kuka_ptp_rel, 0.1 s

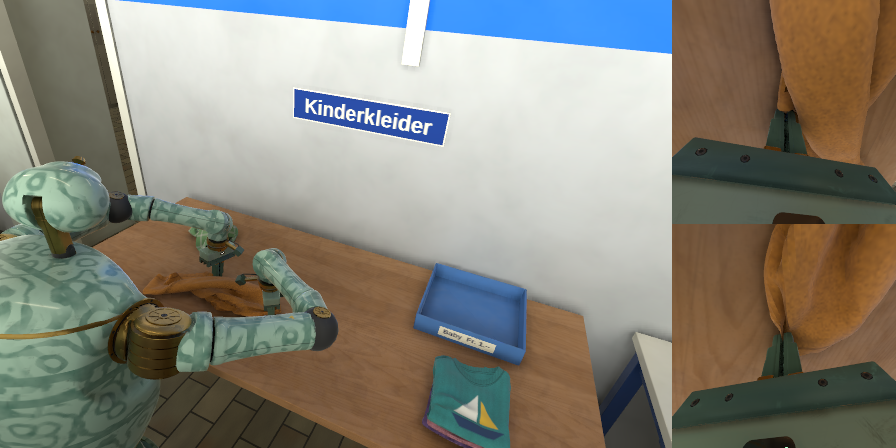R joints 84 45 -82 107 102 -98 -38, 516 -190 815, 11 8 -99, 78 62 13, 2. L joints 102 10 -107 67 129 -94 -18, 565 60 814, -11 2 -99, -97 20 11, 3. Torso joints 232. Base. Camera -220 -704 1665, 79 34 -51, 43 -90 6

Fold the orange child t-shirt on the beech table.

R: GRIP(0.0)
L: GRIP(0.0)
